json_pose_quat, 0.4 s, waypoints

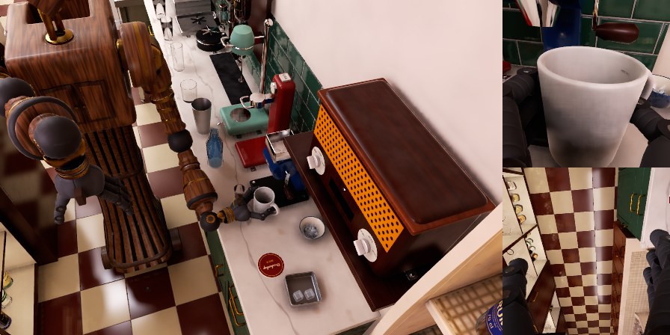R 667 38 563, 0 0 -100, 0 100 0, 126, tips 0 -75 145, 23 74 147, 0 74 147, -23 74 147. L 456 563 76, -12 99 -1, 99 12 0, 64, tips 0 44 144, 23 -39 146, 0 -38 147, -23 -38 147. Camera 1213 190 1297, -59 23 -77, 32 95 4
{"right": {"position": [0.667, 0.038, 0.563], "rotation": [0.000, 0.000, 1.000, 0.000], "gripper": 0.126, "thumb": [0.000, -0.075, 0.145], "index": [0.023, 0.074, 0.147], "middle": [0.000, 0.074, 0.147], "ring": [-0.023, 0.074, 0.147]}, "left": {"position": [0.456, 0.563, 0.076], "rotation": [0.528, -0.471, -0.531, -0.467], "gripper": 0.064, "thumb": [0.000, 0.044, 0.144], "index": [0.023, -0.039, 0.146], "middle": [0.000, -0.038, 0.147], "ring": [-0.023, -0.038, 0.147]}}

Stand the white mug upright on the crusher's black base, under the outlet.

{"right": {"position": [0.664, 0.037, 0.563]}, "left": {"position": [0.416, 0.588, 0.074], "rotation": [0.589, -0.391, -0.594, -0.384], "gripper": 0.050, "thumb": [0.000, 0.023, 0.142], "index": [0.023, -0.026, 0.144], "middle": [0.000, -0.024, 0.145], "ring": [-0.023, -0.024, 0.145]}}
